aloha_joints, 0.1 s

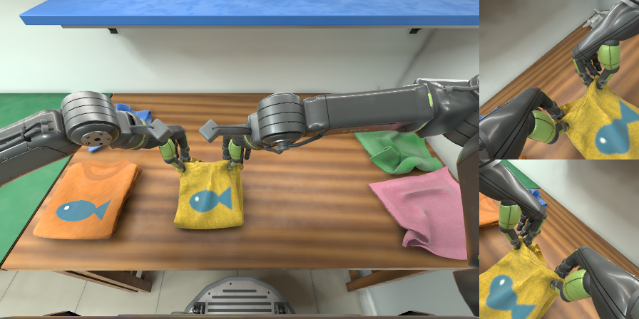R joints 94 29 -94 122 -119 68 -95, 401 23 91, -13 17 -98, 94 34 -7, 5, tips 18 38 124, 21 57 127, 5 58 125, -13 48 122, -28 50 110. L joints 68 58 -64 130 67 -73 55, 402 137 90, -14 -17 -98, -94 34 7, 1, tips 18 -34 124, 22 -51 126, 7 -49 125, -12 -47 122, -28 -49 110. Torso joints 305. Base. Head 0 52. Camera 97 1 487, 62 0 -78, 0 -100 0
[1.185, 1.014, -1.114, 2.275, 1.172, -1.279, 0.951, 0.01, 0.018, -0.034, 0.124, 0.022, -0.051, 0.126, 0.007, -0.049, 0.125, -0.012, -0.047, 0.122, -0.028, -0.049, 0.110, 1.649, 0.500, -1.642, 2.128, -2.072, 1.193, -1.664, 0.05, 0.018, 0.038, 0.124, 0.021, 0.057, 0.127, 0.005, 0.058, 0.125, -0.013, 0.048, 0.122, -0.028, 0.050, 0.110, 0.305, 0.000, 0.000, 0.000, -0.001, 0.899]

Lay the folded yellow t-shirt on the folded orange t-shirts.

[1.194, 1.019, -1.106, 2.282, 1.187, -1.289, 0.954, 0.00, 0.021, -0.075, 0.102, 0.018, -0.025, 0.112, 0.005, -0.038, 0.119, -0.012, -0.047, 0.122, -0.028, -0.049, 0.110, 1.659, 0.501, -1.634, 2.135, -2.058, 1.201, -1.662, 0.00, 0.021, 0.077, 0.102, 0.019, 0.029, 0.114, 0.005, 0.045, 0.119, -0.013, 0.048, 0.122, -0.027, 0.050, 0.109, 0.305, 0.000, 0.000, 0.000, 0.001, 0.899]
